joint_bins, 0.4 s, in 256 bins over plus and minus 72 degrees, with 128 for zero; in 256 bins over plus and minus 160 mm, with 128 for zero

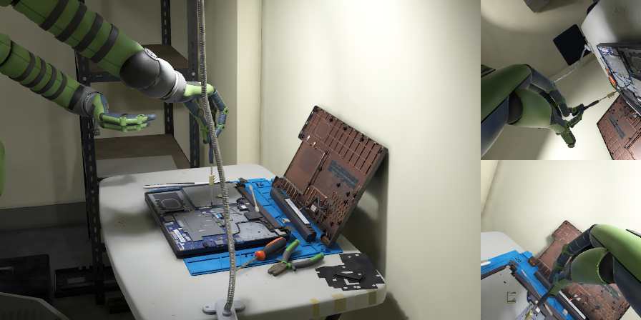R joints 49 17 34 114 -111 -17 63, 647 -343 202, 32 17 -93, 84 40 37, 1, tips 17 33 146, 24 48 142, 6 50 141. L joints -89 83 -67 133 -11 -98 -36, 532 -168 201, 90 -43 0, 43 90 1, 26, tips 15 -20 147, 23 -62 144, 7 -62 144. Torso joints 350. Camera 354 -1687 597, 25 92 -31, 97 -26 0

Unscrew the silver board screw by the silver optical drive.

121 125 123 133 193 135 73 0 128 128 128 128 128 128 128 128 128 128 128 128 128 128 128 128 58 128 128 128 128 128 128 128 128 128 128
